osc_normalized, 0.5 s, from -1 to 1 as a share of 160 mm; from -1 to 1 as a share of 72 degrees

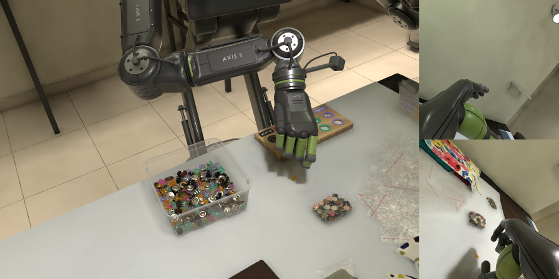R 514 -32 51, 10 -15 -98, 99 -12 12, 25, tips 17 19 107, 16 75 108, 6 43 75, -10 40 66, -21 39 60. L 544 133 390, 38 -92 -11, -91 -35 -22, 96, tips 15 12 123, 21 -106 124, 4 -106 125, -13 -107 122, -28 -104 102. Camera 1066 -311 602, -77 15 -62, 26 96 -9

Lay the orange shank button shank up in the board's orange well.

[0.025, -0.030, 0.000, -0.139, -0.062, 0.292, 0.71, 0.001, 0.012, -0.004, 0.005, -0.042, -0.006, 0.000, 0.000, -0.006, 0.000, 0.000, 0.000, 0.000, 0.000, 0.000, 0.000, 0.000, 0.000, 0.000, 0.000, 0.000, -1.00, 0.000, 0.000, 0.000, 0.000, 0.000, 0.000, 0.000, 0.000, 0.000, 0.000, 0.000, 0.000, 0.000, 0.000, 0.000]
